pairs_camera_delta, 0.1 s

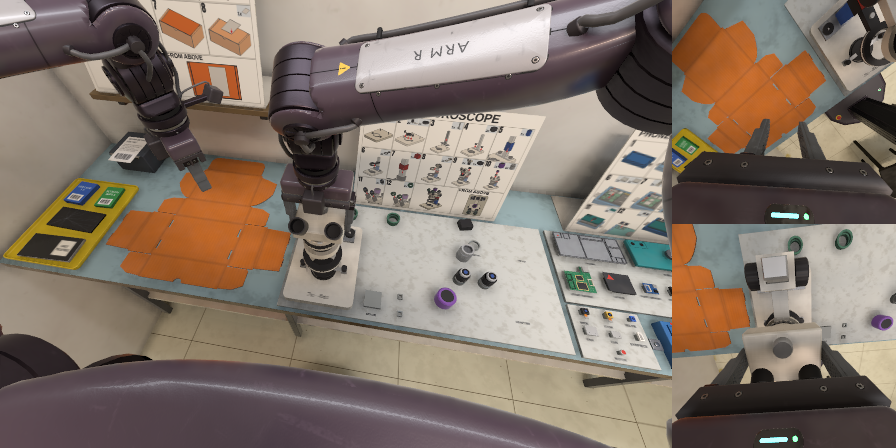R -30 -7 535, 0 57 82, 99 14 -9, 96. L -275 -94 560, 0 57 82, 58 67 -47, 40. Base. Camera 671, 0 -57 -82

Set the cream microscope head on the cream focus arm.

R: position x=+0 y=+5 z=+7 rotation rx=-0.2 ry=+0.0 rz=+0.0 grip=-12 | L: position x=+0 y=+0 z=+0 rotation rx=+0.0 ry=+0.0 rz=+0.0 | base forward=+0 left=+0 turn_left=+0.0
